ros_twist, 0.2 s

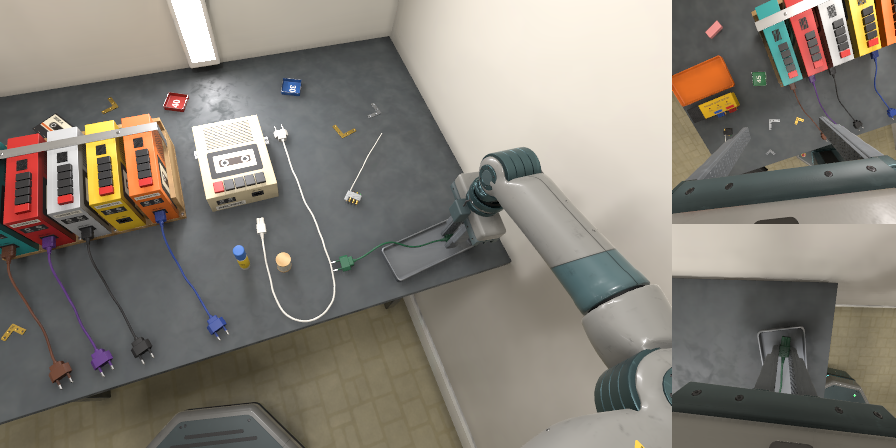R 570 -608 18, 0 0 -100, -100 -10 0, 18. L 513 303 251, 0 0 -100, 0 -100 0, 128. Camera 288 -272 729, 42 -11 -90, -10 -99 8

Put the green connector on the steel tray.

right_twist: {linear: {x: 0.003, y: 0.001, z: -0.002}, angular: {x: 0.00, y: 0.00, z: 0.00}}
right_gripper: {position: 0.029}
left_twist: {linear: {x: 0.000, y: 0.000, z: 0.000}, angular: {x: 0.00, y: 0.00, z: 0.00}}
left_gripper: {position: 0.128}
